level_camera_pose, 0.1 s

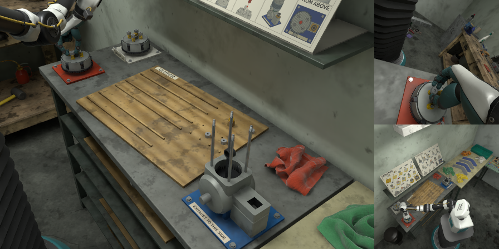R -438 660 1307, 0 100 0, -97 0 -23, 18, tips 15 30 125, 23 63 125, 6 64 125, -10 40 66, -22 39 60. Base. Camera 759, 0 61 79, 100 0 0
R390665577500600500403500477018t500500500i500500500m500500500r500500500l500500500 B500500500

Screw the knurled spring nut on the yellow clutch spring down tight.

R390665577500600500401500488009t500506500i500498500m500495500l500500499
